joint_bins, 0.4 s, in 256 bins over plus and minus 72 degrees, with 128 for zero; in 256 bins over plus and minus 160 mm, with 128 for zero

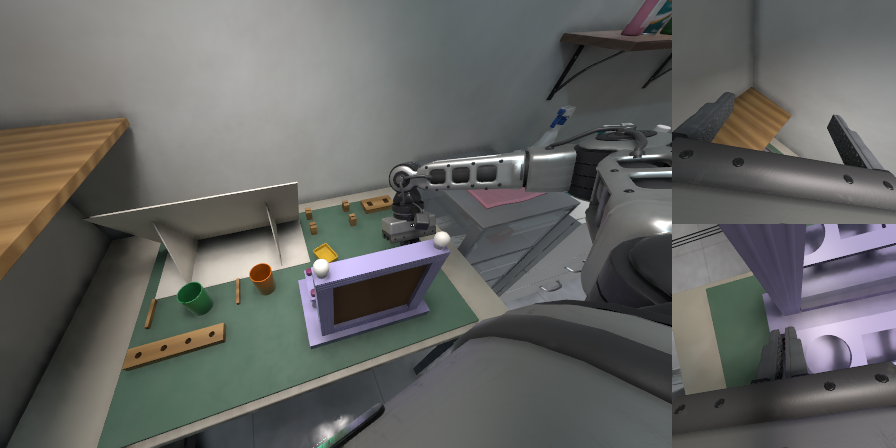R joints 71 70 -96 100 -80 90 -138, 296 -342 122, -48 12 -87, 22 97 1, 5. L joints 151 8 -105 45 -92 88 -134, 533 146 805, 85 27 -45, 30 -95 0, 110. Torso joints 482. Base. Head -29 46. Camera 111 -39 577, 61 -33 -72, -48 -88 0

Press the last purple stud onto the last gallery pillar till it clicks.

127 128 128 127 128 127 128 0 128 128 128 128 128 128 128 255 128 128 128 128 128 128
